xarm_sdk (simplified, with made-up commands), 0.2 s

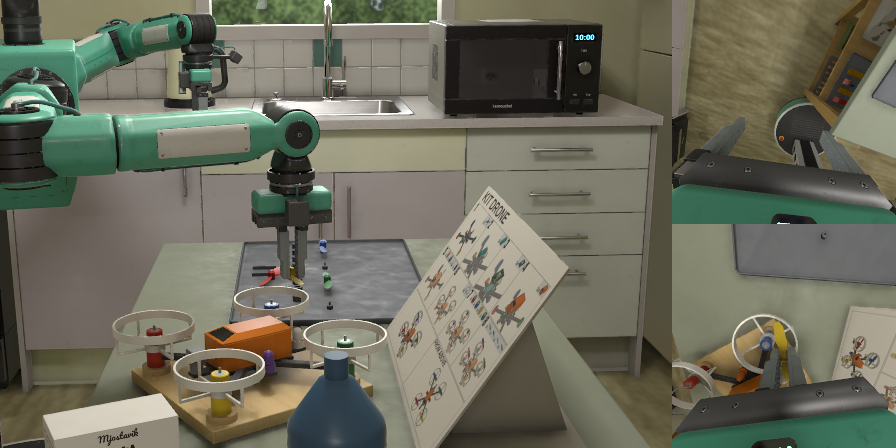R 442 -631 921, 0 0 -100, 100 4 0, 11. L 417 276 1023, 0 0 -100, 0 -100 0, 110. Base. Camera 158 -2013 1341, 24 94 -24, 97 -25 -1
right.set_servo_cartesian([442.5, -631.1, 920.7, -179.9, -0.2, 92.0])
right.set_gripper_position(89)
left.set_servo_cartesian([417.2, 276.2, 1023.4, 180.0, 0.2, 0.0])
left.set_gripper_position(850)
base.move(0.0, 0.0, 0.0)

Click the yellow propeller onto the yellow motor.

right.set_servo_cartesian([414.5, -678.5, 922.4, -179.9, -0.3, 95.5])
right.set_gripper_position(0)
left.set_servo_cartesian([417.1, 276.0, 1023.5, 179.9, 0.1, 0.0])
base.move(-0.1, 0.1, 0.0)
